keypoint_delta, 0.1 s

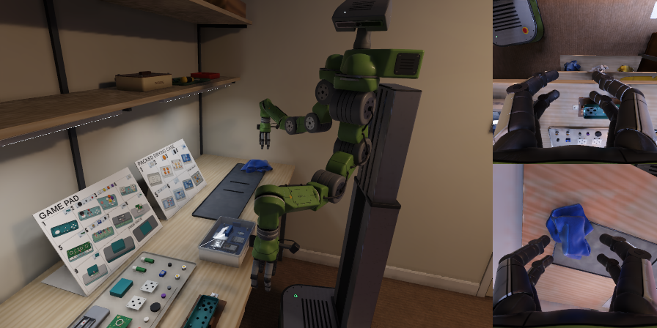R 134 551 1817, 0 100 0, 7 0 -100, 75, tips 18 -45 147, 18 46 147, -18 45 147, -18 -45 146. L 74 615 685, 0 100 0, -28 0 -96, 50, tips 18 33 147, 18 -33 147, -18 -34 147, -18 33 147. Base. Camera 730, 1 35 94, 100 -3 0

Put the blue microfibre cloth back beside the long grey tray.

done
